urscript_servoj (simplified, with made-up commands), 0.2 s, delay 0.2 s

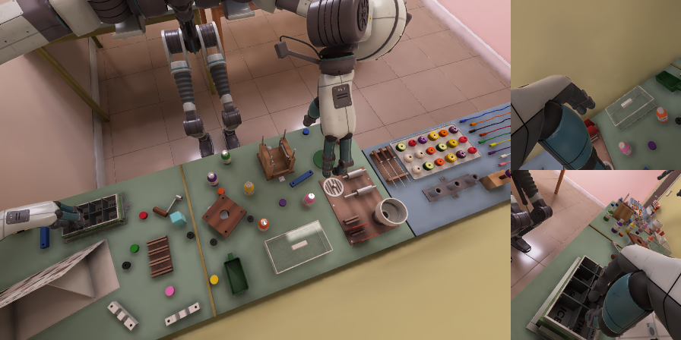R joints 115 75 -88 86 128 -81 -91, 655 -494 62, -1 4 -100, -10 99 4, 14, tips 22 41 153, 30 75 155, 6 76 155. L joints 111 55 -51 118 63 -97 52, 724 238 300, 0 0 -100, -100 0 0, 119, tips 22 14 152, 30 -130 154, 6 -130 154. Torso joints 291. Base. Camera 957 14 767, -41 12 -91, 27 96 0
right: servoj([2.0105, 1.3091, -1.5327, 1.4991, 2.2308, -1.4050, -1.5895])
right: rq_move(225)
right: set_thumb([0.022, 0.041, 0.153])
right: set_index([0.030, 0.075, 0.155])
right: set_middle([0.006, 0.076, 0.155])
left: servoj([1.9288, 0.9520, -0.8833, 2.0617, 1.0955, -1.6920, 0.9031])
left: rq_move(0)
left: set_thumb([0.022, 0.014, 0.152])
left: set_index([0.030, -0.130, 0.154])
left: set_middle([0.006, -0.130, 0.154])
set_torso([0.291])
set_base([0.000, 0.000, 0.0000])

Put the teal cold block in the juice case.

right: servoj([2.0103, 1.3087, -1.5326, 1.4982, 2.2314, -1.4055, -1.5898])
right: rq_move(161)
right: set_thumb([0.022, 0.009, 0.156])
right: set_index([0.025, 0.112, 0.158])
right: set_middle([0.008, 0.053, 0.120])
set_base([0.000, 0.000, -0.0001])
